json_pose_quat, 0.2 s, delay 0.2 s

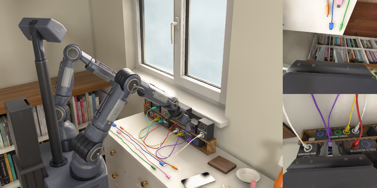R 638 -201 116, 54 1 -84, -1 100 0, 13. L 416 251 150, -1 54 -84, -100 -1 0, 29. Base. Camera -312 -1281 927, 48 79 -39, 84 -54 -4
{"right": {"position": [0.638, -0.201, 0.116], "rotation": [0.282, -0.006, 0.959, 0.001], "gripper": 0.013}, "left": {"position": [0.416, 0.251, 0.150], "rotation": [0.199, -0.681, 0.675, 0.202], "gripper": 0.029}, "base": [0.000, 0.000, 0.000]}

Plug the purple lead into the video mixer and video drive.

{"right": {"position": [0.649, -0.201, 0.118], "rotation": [0.288, -0.002, 0.958, 0.001], "gripper": 0.000}, "left": {"position": [0.416, 0.252, 0.150]}}
